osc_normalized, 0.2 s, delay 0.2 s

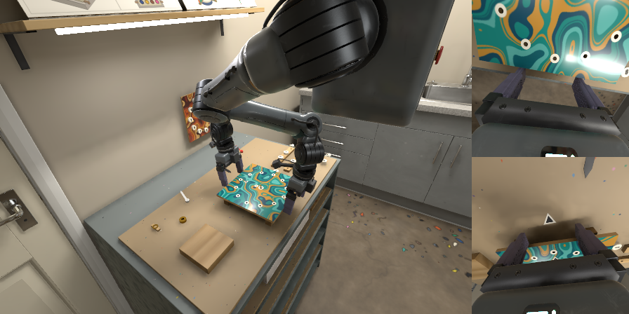R 427 -2 64, -16 0 -99, 1 -100 0, 94. L 156 -4 64, 16 0 -99, 1 -100 0, 94. Base. Camera -86 584 633, 55 -66 -52, -79 -61 -7

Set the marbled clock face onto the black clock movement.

[0.001, -0.003, -0.040, 0.000, 0.000, 0.000, -1.00, 0.001, -0.002, -0.042, 0.000, 0.000, 0.000, -1.00, 0.000, 0.000, 0.000]
